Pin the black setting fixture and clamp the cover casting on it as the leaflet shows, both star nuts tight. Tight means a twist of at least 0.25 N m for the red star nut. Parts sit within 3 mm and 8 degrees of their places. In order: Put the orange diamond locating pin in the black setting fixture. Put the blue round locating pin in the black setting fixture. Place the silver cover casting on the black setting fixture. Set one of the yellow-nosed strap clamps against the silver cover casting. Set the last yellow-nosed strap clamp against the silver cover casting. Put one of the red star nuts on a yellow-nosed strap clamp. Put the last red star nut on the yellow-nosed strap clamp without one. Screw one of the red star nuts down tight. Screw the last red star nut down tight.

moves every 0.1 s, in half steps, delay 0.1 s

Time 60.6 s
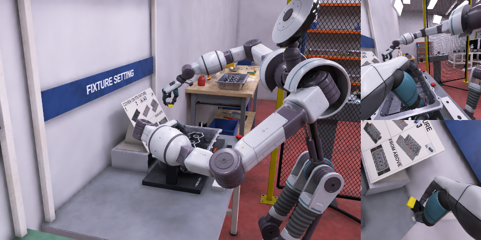C518 R486646805493595531403501475014t521533653i523580655m509555579e620552792 L508648631563574522478544413051t521478653i534407655m509407654e547633524

R587482450498522500500
R590492444498524500500
R588498444500524500500
R588500444500524500500
R588504444498522498500
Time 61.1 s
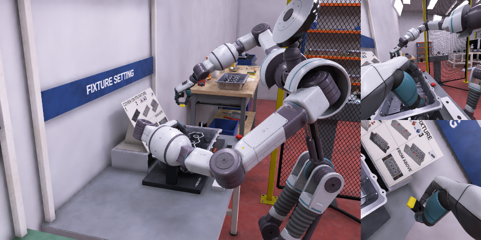C518 R508642792498595532400500496014t521533653i523580655m509555579e632530788 L508647631563575522478544413051t521478653i534407655m509407654e547633524

R588508446498522498500t502515496i502486496
R586516447500524498500
R582528447500526498500
R570544457500524498500
R547564471500520498500
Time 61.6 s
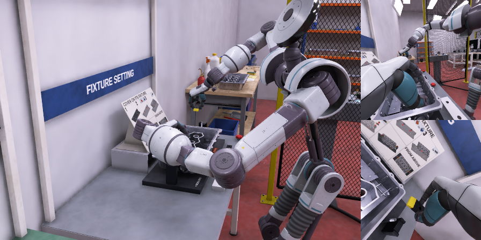C518 R532646777505595531402499518014t522534653i523580655m509555579e644527786 L508647631563575522478544413051t521478653i534407655m509407654e547633524

R525570484500514498500
R509556493
R502534498
R500512500
hold
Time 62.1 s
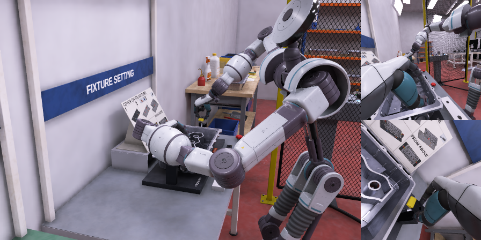C518 R539661773509595531404500528014t522534653i523580655m509555579e641536789 L508648632563575522478544413051t521478653i534407655m509407654e547633524

hold
hold
R496508499500498498500
R492516499501498496500
R494518499
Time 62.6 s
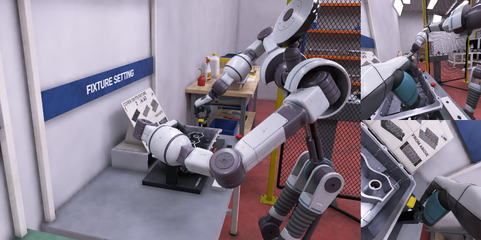C518 R539662773509595531404500527014t522534653i523580655m509555579e640537790 L508647631563575522478544413051t521478653i534407655m509407654e547633525

R496514499
R500514500
R500512500
R500506500
hold
